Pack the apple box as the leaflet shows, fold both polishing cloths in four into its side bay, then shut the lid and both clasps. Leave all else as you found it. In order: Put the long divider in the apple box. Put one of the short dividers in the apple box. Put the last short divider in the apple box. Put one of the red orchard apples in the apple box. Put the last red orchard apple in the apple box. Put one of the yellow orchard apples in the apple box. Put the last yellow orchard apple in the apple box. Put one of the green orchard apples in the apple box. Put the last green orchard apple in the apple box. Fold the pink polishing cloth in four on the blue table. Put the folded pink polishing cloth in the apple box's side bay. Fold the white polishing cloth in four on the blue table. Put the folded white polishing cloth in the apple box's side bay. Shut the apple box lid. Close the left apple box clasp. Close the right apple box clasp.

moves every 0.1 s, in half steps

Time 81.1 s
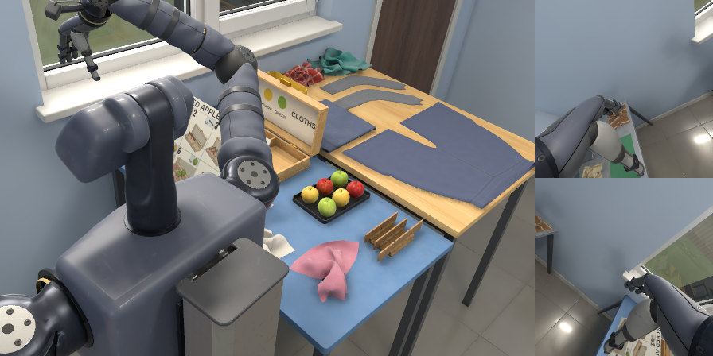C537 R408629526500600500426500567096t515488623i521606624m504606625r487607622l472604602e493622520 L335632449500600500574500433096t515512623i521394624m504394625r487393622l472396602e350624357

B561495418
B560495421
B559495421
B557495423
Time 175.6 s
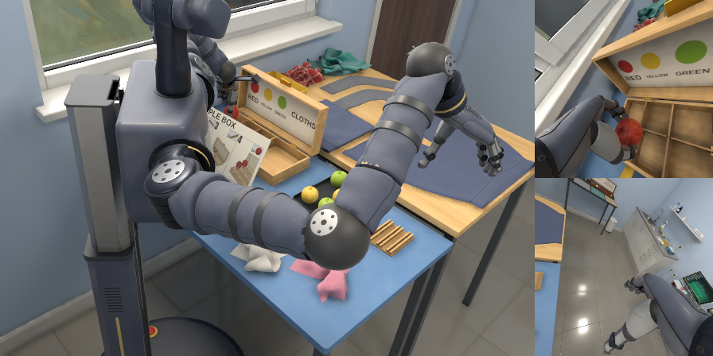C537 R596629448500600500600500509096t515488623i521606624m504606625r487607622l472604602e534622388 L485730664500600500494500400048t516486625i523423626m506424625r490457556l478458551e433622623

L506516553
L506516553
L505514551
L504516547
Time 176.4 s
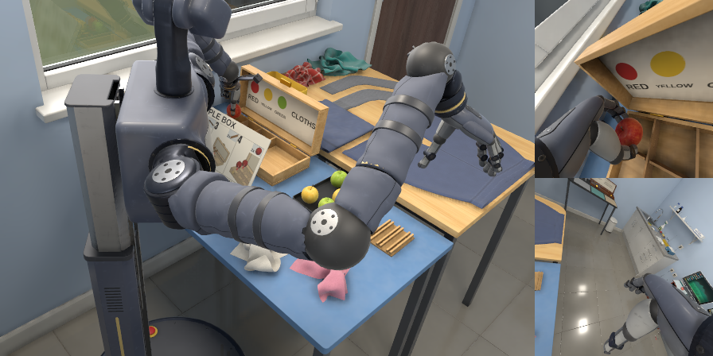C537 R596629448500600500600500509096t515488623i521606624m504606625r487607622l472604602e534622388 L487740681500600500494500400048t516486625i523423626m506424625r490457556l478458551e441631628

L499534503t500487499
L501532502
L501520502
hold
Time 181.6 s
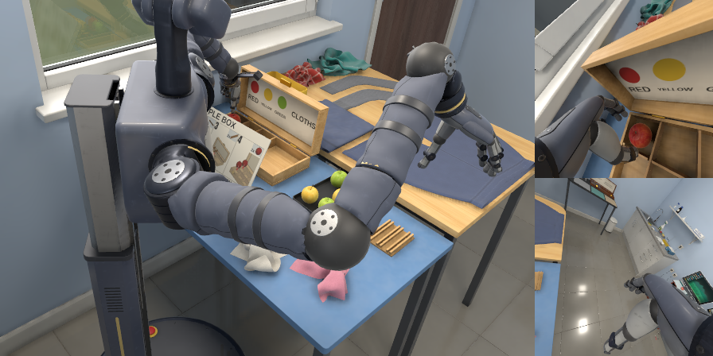C537 R596629448500600500600500509096t515488623i521606624m504606625r487607622l472604602e534622388 L487736681500600500494500400058t515490625i524417626m506417626r490461564l478461559e440628627

Lr500499502l500500501
L498498494t500505500i500494500m500495500
L496486463
L495474430r500500501
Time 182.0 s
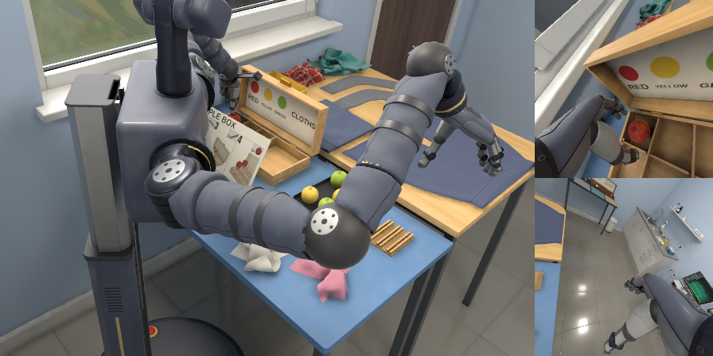C537 R596629449500600500600500509096t515488623i521606624m504606625r487607622l472604602e534622388 L486734676500600500494500400067t515494625i524412626m506412626r490460565l478461559e439627626

L496468415
L498468414
L510476418
L527484425
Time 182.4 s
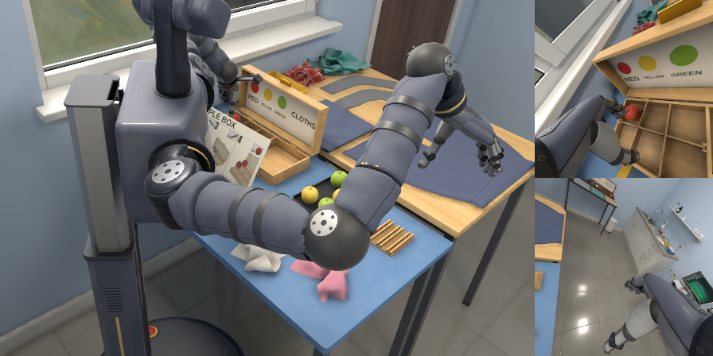C537 R596629448500600500600500509096t515488623i521606624m504606625r487607622l472604602e534622388 L487728658500600500494500400068t515495625i524412626m506412626r490460566l478461559e433621622

L546492431
L559498433
L564498434
L566498435
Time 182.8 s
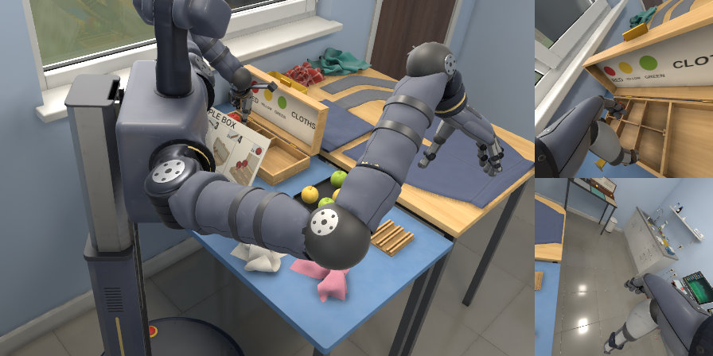C537 R596629448500600500600500509096t515488623i521606624m504606625r487607622l472604602e534622388 L500727643500600500494500400068t515495625i524412626m506412626r490460566l478461559e437625625

L566500435
L565500436
L565500437
L566500435
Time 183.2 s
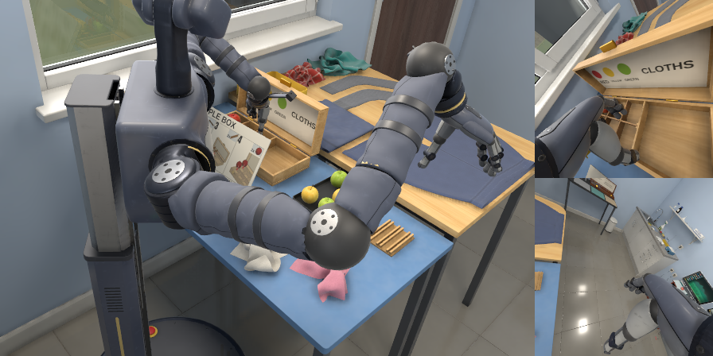C537 R596629448500600500600500509096t515488623i521606624m504606625r487607622l472604602e534622388 L514727629500600500494500400068t515495625i524412626m506412626r490460566l478461559e447636630

L566498435
L565498436
L565500436
L567500437
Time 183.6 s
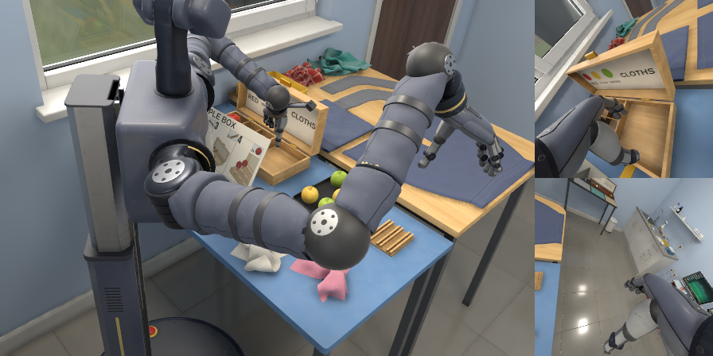C537 R596629448500600500600500509096t515488623i521606624m504606625r487607622l472604602e534622388 L528726615500600500494500400068t515495625i524412626m506412626r490460566l478461559e462650632

L567498437
L567498437e584552486
L569502442
L574504449
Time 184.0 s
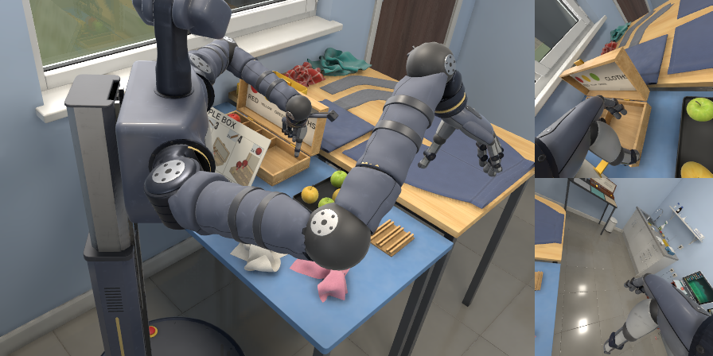C537 R596629448500600500600500509096t515488623i521606624m504606625r487607622l472604602e534622388 L543726602500600500494500400068t515495625i524412626m506412626r490460566l478461559e480662629

L578508456
L583510463
L584510467
L584510467
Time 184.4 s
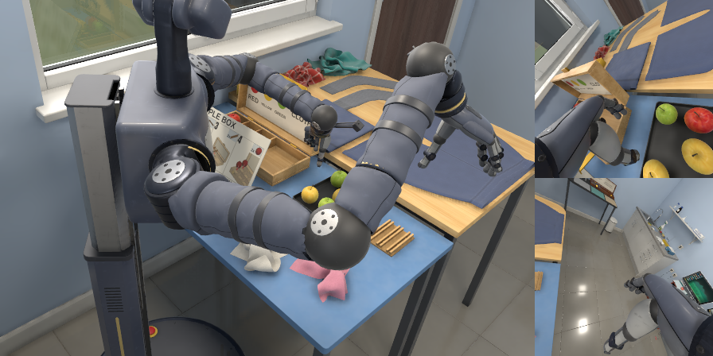C537 R596629448500600500600500509096t515488623i521606624m504606625r487607622l472604602e534622388 L561729594499600500494500400068t515495625i524412626m506412626r490460566l478461559e497671621

L584510467
L584512469
L578516473e558508455
L567520481
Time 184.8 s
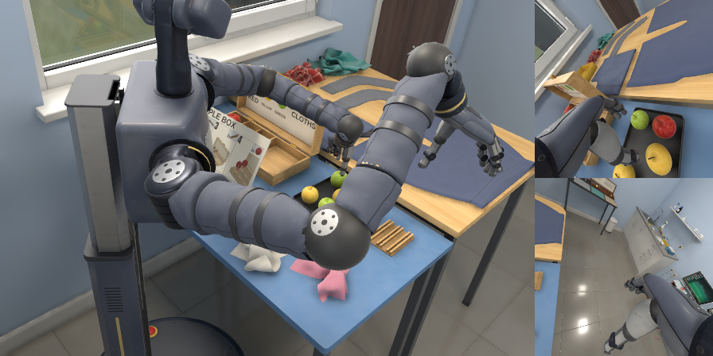C537 R596629448500600500600500509096t515488623i521606624m504606625r487607622l472604602e534622388 L578732588499600500494500400068t515495625i524412626m506412626r490460566l478461559e511675610

L556524491
L548530498
L543534502
L539532502
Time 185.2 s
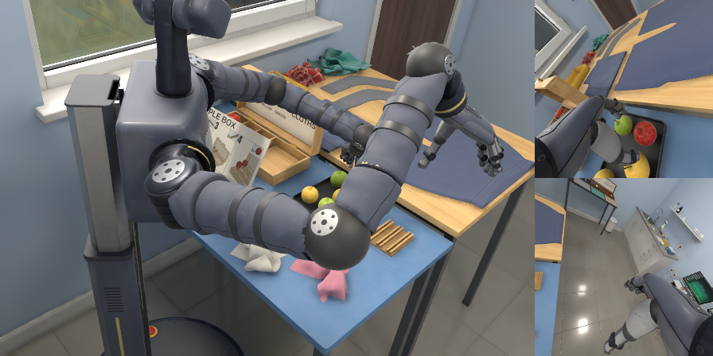C537 R596629448500600500600500509096t515488623i521606624m504606625r487607622l472604602e534622388 L589738588499600500494500400068t515495625i524412626m506412626r490460566l478461559e518677603

L523520500
hold
hold
hold
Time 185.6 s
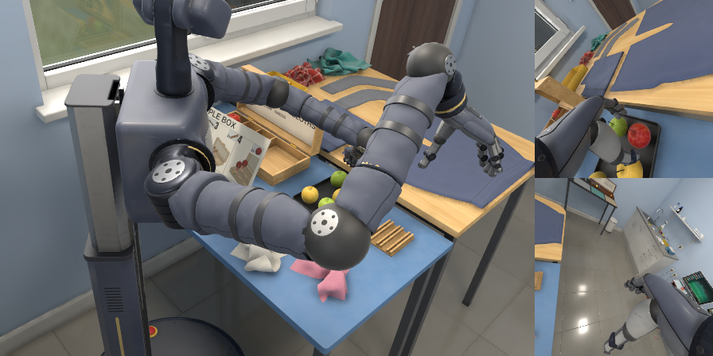C537 R596629448500600500600500509096t515488623i521606624m504606625r487607622l472604602e534622388 L591740588500600500494500400068t515495625i524412626m506412626r490460566l478461559e520678600

hold
L500518500
L500536500
L500540500
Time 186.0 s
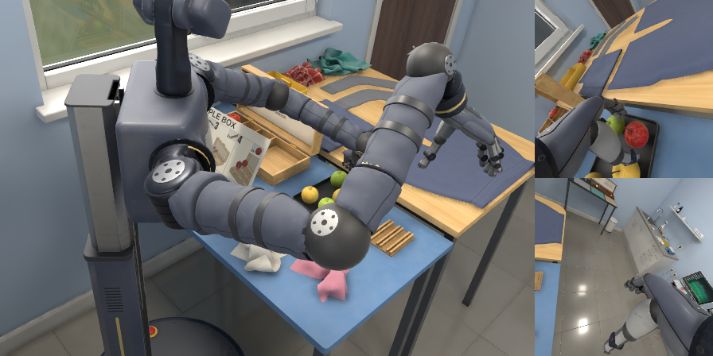C537 R596629448500600500600500509096t515488623i521606624m504606625r487607622l472604602e534622388 L591745588500600500494500400068t515495625i524412626m506412626r490460566l478461559e520680599

L500532500
L499524498
L500520500
L500518500
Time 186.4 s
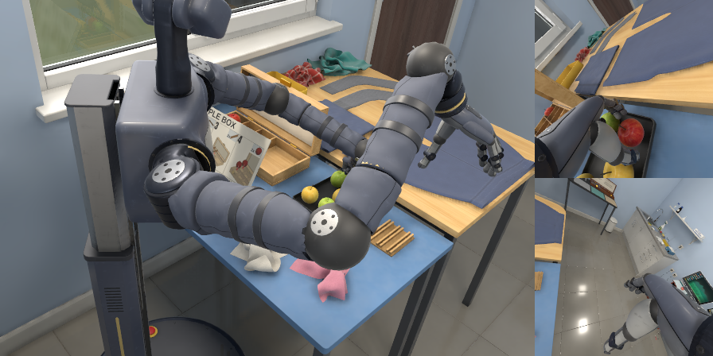C537 R596629448500600500600500509096t515488623i521606624m504606625r487607622l472604602e534622388 L591750588500600500494500400068t515495625i524412626m506412626r490460566l478461559e520682597

L500516500
L500510500
hold
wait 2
Lt500494500i500507500m500508500
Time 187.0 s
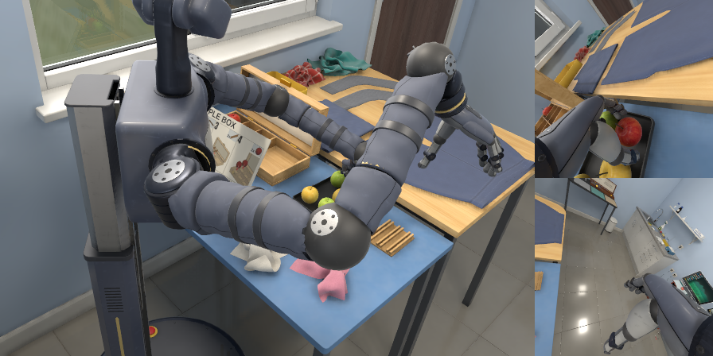C537 R596629448500600500600500509096t515488623i521606624m504606625r487607622l472604602e534622388 L591752588500600500494500400068t515495625i524412626m506412626r490460566l478461559e520683597

Lt500491500i500511500m500512500
Lt500491500i500511500m500512500
Lt500491500i500505500m500506500
Lt500501499m500501499
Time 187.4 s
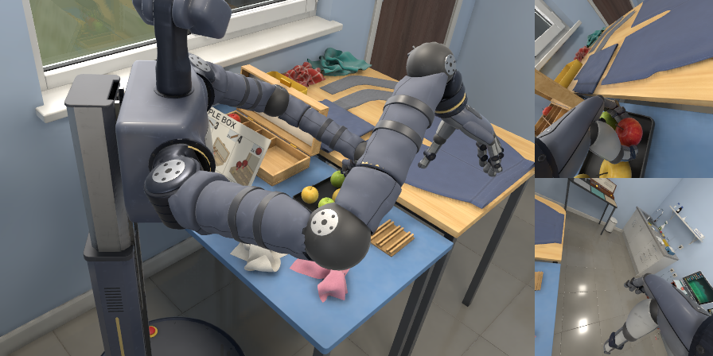C537 R596629448500600500600500509096t515488623i521606624m504606625r487607622l472604602e534622388 L591752588500600500494500400049t515487625i524422626m506423626r490460566l478461559e520683597

Lt500497499i500502499m500503498r500499499l501500499
Lt501493499i499504499m500505498r500500497l501500497
Lt501490499i499504499
Lt501488499i499506500m500507500r500500497l501500497
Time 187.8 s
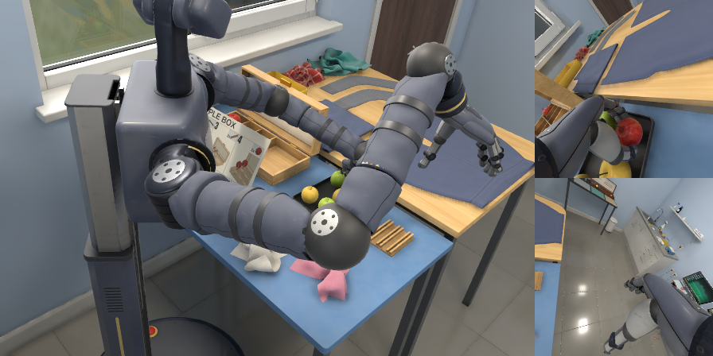C537 R596629448500600500600500509096t515488623i521606624m504606625r487607622l472604602e534622388 L591752588500600500494500400048t515486624i523423625m506424625r490460563l479461557e520683597

Lr500500497
Lt500488499i500507499m500507499r500500497l500500498
Lr500500497l500500498
Li500506499l500500498
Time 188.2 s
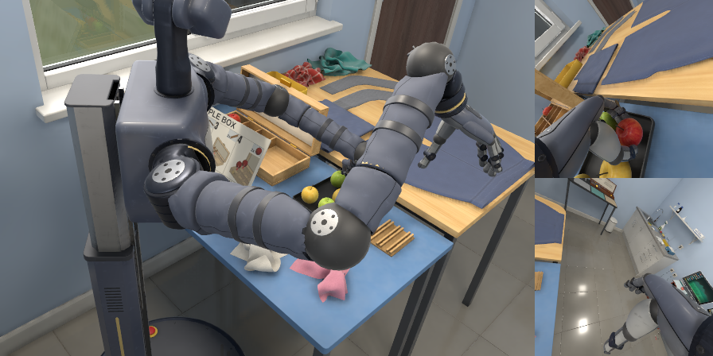C537 R596629448500600500600500509096t515488623i521606624m504606625r487607622l472604602e534622388 L591752588500600500494500400047t515487624i524425625m506425625r490460560l479461554e520683597

Lr500499497l500499498
hold
L500492500
L500480500r499499499l500499499e501488508
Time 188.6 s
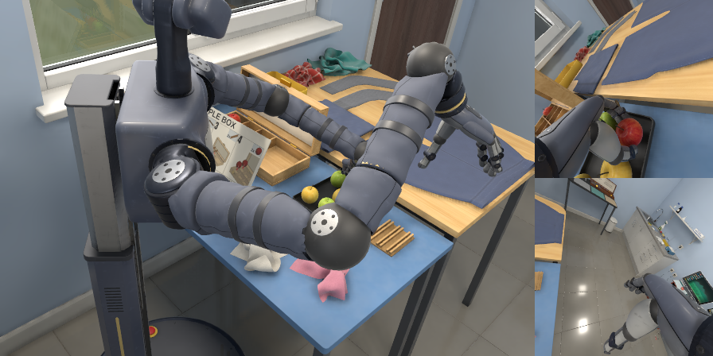C537 R596629448500600500600500509096t515488623i521606624m504606625r487607622l472604602e534622388 L591751588500600500494500400047t515487624i524425625m506425625r490459557l479460552e520683597

L500468500e500480513
L498464501
L494460500r500498499l500499499
L490454501
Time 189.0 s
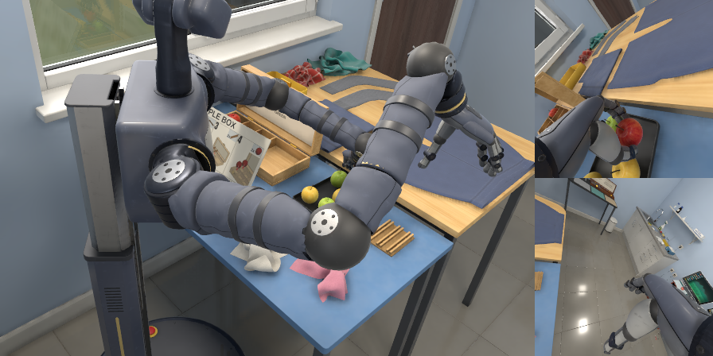C537 R596629448500600500600500509096t515488623i521606624m504606625r487607622l472604602e534622388 L590743588500600500494500400047t515487624i524425625m506425625r490458556l478458551e519679600

L486450503
L480450505
L467458507
L448470514
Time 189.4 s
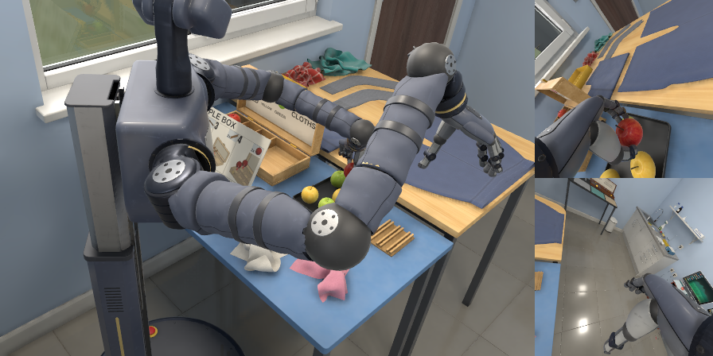C537 R596629448500600500600500509096t515488623i521606624m504606625r487607622l472604602e534622388 L585733589500600500494500400047t515487624i524425625m506425625r490457556l478458551e516676605

L430482518e451486549
L421488521e444484551
L417490522e438486549
L417490522e437484545
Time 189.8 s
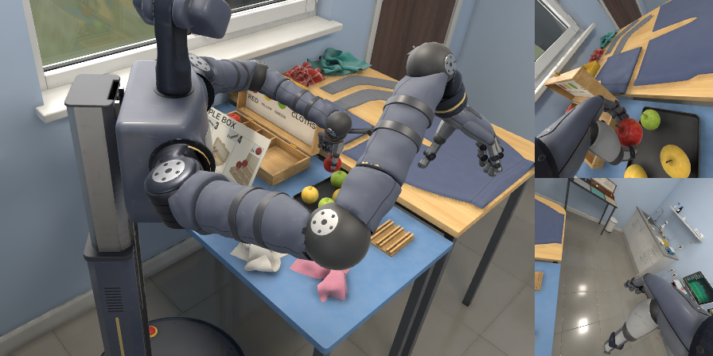C537 R596629448500600500600500509096t515488623i521606624m504606625r487607622l472604602e534622388 L567731594500600500494500400047t515487624i524425625m506425625r490457556l478458551e504673616

L419490522e437480543
L419492522
L417492524
L419492528
